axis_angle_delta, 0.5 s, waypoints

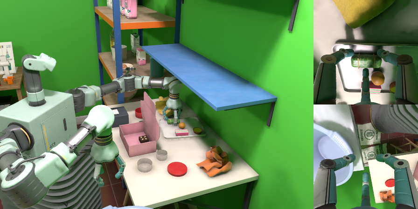R 427 -145 191, 0 0 -100, 0 100 0, 58, tips 0 -37 146, 32 18 147, -32 18 146. L 450 611 28, -1 0 -100, 49 87 0, 63, tips 0 40 147, 35 -20 146, -34 -19 147. Base. Camera 840 -786 846, -30 84 -44, 94 34 1

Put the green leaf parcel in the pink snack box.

right rotation: -0.62 -0.78 0.02 0.1; thumb: 0.0 -0.1 0.0; index: 0.0 0.0 0.0; middle: 0.0 0.0 0.0
left position: 0.0 -0.1 -0.5; rotation: -0.41 -0.47 0.79 0.6; gripper: 3.0; thumb: 0.0 -1.2 -0.1; index: -1.1 0.6 -0.2; middle: 1.4 0.8 -0.3
base: 0.0 0.0 0.0
